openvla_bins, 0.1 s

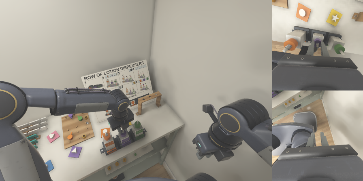R 231 219 431, 0 72 69, 99 -12 12, 20. L -69 199 637, 0 72 69, 84 -37 39, 22. Base. Camera 697, 0 -72 -69

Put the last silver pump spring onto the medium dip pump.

128 128 128 128 128 128 46 125 121 122 128 130 130 50 128 128 128
